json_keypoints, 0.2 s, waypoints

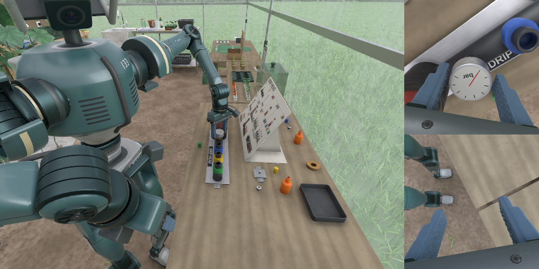R 381 -173 303, -6 43 -90, 99 16 1, 66. L 238 430 98, 0 1 -100, -39 -92 -1, 55. Base. Camera 579 -326 648, -41 72 -56, 87 49 -1
{"right": {"points": [388.7, -224.3, 411.6, 338.8, -180.1, 303.0, 423.3, -166.4, 303.5]}, "left": {"points": [237.7, 428.7, 217.5, 223.2, 395.0, 97.3, 252.2, 464.2, 97.8]}, "base": [0.0, 0.0, 0.000]}

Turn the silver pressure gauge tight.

{"right": {"points": [388.7, -224.7, 411.7, 339.0, -180.4, 303.2, 423.4, -166.8, 303.7]}, "left": {"points": [238.1, 428.8, 217.5, 228.3, 401.3, 97.3, 247.6, 458.1, 97.8]}, "base": [0.1, 0.0, 0.000]}
